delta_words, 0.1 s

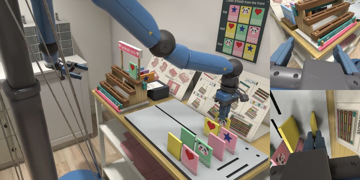R 385 553 858, -1 100 0, 86 1 52, 7. L -338 546 1364, 95 25 -17, -23 19 -96, 94. Base. Camera 666, 0 44 90, 100 1 0

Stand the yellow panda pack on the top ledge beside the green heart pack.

R up 12 close 3 L right 0 B500500500
